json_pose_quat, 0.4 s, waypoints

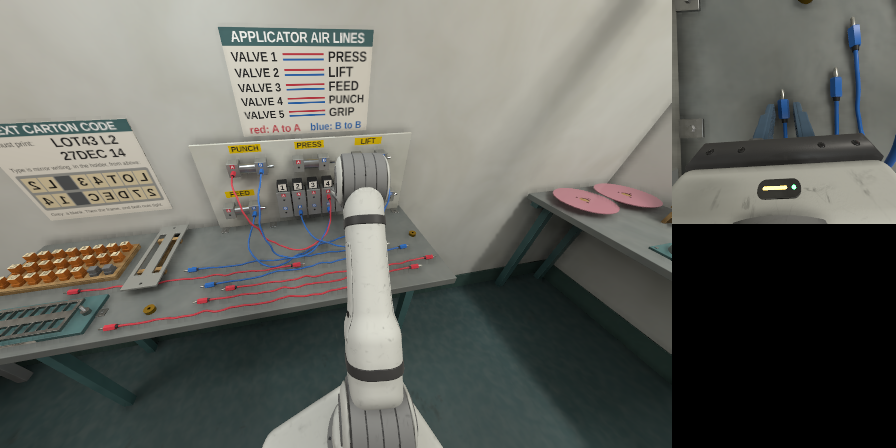R 568 -362 21, -14 -47 -87, -97 26 1, 25. Base. Head -29 37. Camera 0 108 601, 70 -39 -60, -49 -87 0
{"arm": {"position": [0.568, -0.362, 0.021], "rotation": [0.206, 0.590, -0.766, 0.151], "gripper": 0.025}, "base": [0.000, 0.000, 0.000], "head": [-0.508, 0.645]}

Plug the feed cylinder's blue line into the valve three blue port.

{"arm": {"position": [0.567, -0.361, 0.020], "gripper": 0.000}}
